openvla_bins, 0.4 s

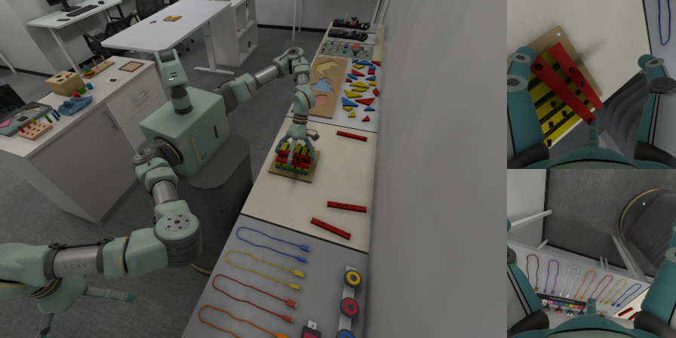R -410 330 593, 5 65 75, 49 -67 55, 142, tips 0 -108 127, 96 55 129, -96 55 129. L 167 -48 1005, -12 91 39, -33 33 -88, 142, tips 0 80 146, 81 -40 142, -80 -40 142. Base. Camera 838, -5 -66 -75

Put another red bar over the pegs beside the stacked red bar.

128 128 128 128 128 128 255 128 128 128 128 128 128 128 128 128 128 134 135 128 128 128 255 128 128 128 128 128 128 128 128 128 128 128 128
